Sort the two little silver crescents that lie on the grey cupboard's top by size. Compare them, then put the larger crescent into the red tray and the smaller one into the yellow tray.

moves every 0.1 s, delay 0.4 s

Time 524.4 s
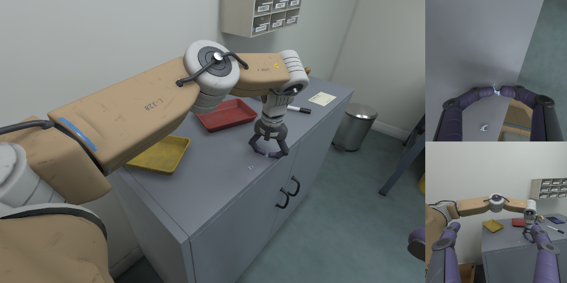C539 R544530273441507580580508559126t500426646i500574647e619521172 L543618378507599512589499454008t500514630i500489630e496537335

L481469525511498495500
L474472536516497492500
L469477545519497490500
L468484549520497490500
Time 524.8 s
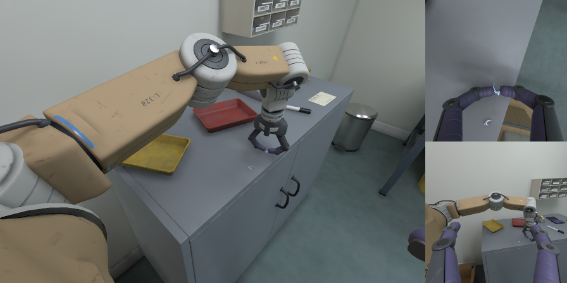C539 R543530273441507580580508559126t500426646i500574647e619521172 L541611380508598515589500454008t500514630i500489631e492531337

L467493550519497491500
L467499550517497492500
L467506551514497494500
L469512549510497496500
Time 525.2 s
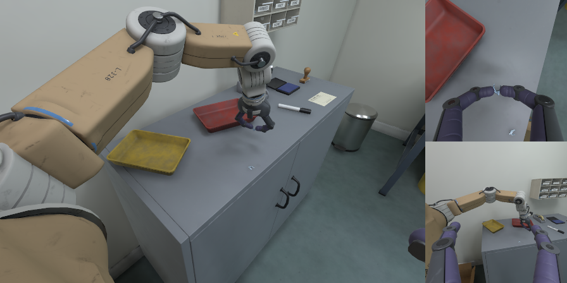C539 R544530273441507580580508559126t500426646i500574647e620522172 L530602399519590540591500458008t500514630i500489631e470526347

L473518541
L478523532503499499500
L487522518
L494518508
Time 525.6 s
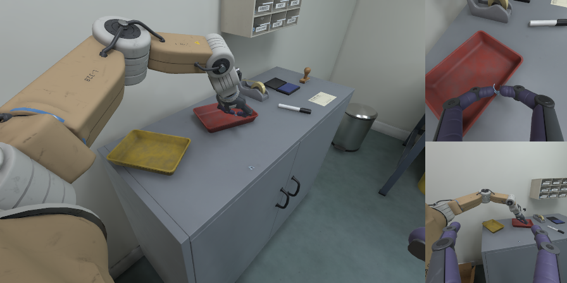C539 R544530273441507580580508559126t500426646i500574647e620522172 L518604420524579557592500462008t500514630i500489631e458532350

L499509501500500500500
L500503499
hold
hold
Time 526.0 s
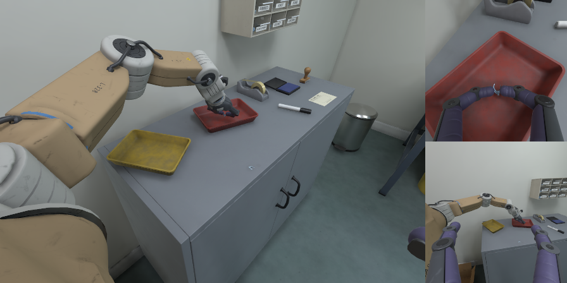C539 R544530273441507580581508559126t500426646i500574647e620521172 L511613430524577559593500463008t500514630i500489631e458539351

hold
hold
L501497498
L502497498
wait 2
L500498499
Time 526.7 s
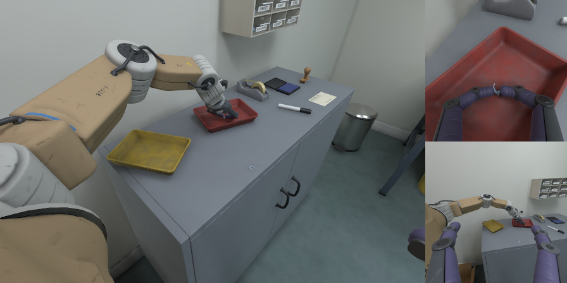C539 R544530273441507580581508559126t500426646i500574647e620521172 L511614430524577559593500463008t500514630i500489631e459540351

hold
hold
L499501498
L499503498
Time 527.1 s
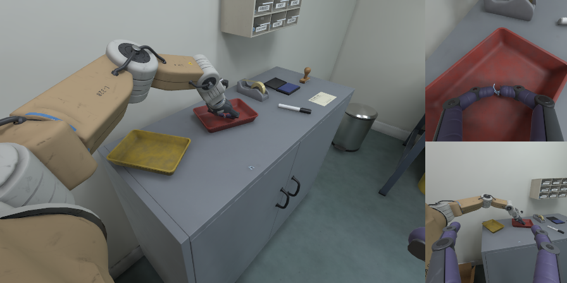C539 R544530273441507580581508559126t500426646i500574647e620522172 L512614430524577559593500463008t500514630i500489631e460540351

L499504498
L500504499
L500504499
L499504498t500498499i500504498
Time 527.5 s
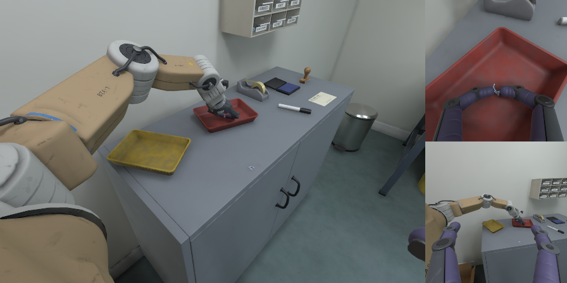C539 R544530273441507580581508559126t500426646i500574647e620521172 L512615430524577559593500463008t500514630i500489631e460540351

L499497498t500499500i500501499
Lt500502500i500499500
Lt500504500i500497500
hold
